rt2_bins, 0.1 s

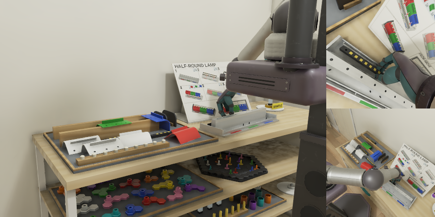R 496 -219 36, -38 -5 -93, 91 15 -38, 9, tips 16 33 125, 23 57 125, 6 57 125, -10 43 56, -22 42 51. Base. Camera -451 745 369, 82 -53 -22, -54 -84 1

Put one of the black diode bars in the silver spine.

0 128 128 128 128 128 128 255 128 128 128 128 128 128 128 128 128 128 128 128 128 128 128 128 128 128
